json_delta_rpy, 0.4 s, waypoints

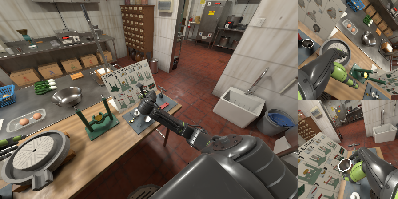R 560 -294 164, 84 7 -54, 8 -100 -1, 29, tips 14 15 124, 14 73 125, 6 45 63, -10 43 56, -22 42 51. L 470 258 269, 44 -77 -46, -57 -64 51, 96, tips 15 12 123, 21 -106 124, 4 -106 125, -13 -107 122, -28 -104 102. Base. Camera 93 -43 606, 62 -39 -68, -53 -85 0

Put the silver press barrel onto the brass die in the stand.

{"right": {"position": {"x": -24.7, "y": 144.9, "z": 15.7}, "rotation": {"roll": -0.3, "pitch": 0.2, "yaw": 10.7}, "grip": 0.14, "thumb": {"thumb_x": 3.1, "thumb_y": 26.6, "thumb_z": -5.6}, "index": {"index_x": 4.2, "index_y": -24.9, "index_z": -7.1}, "middle": {"middle_x": 0.0, "middle_y": -0.4, "middle_z": 0.2}, "ring": {"ring_x": -0.3, "ring_y": -0.4, "ring_z": 0.0}, "little": {"little_x": 0.6, "little_y": -0.4, "little_z": 0.1}}, "left": {"position": {"x": -0.1, "y": 0.4, "z": 0.1}}}
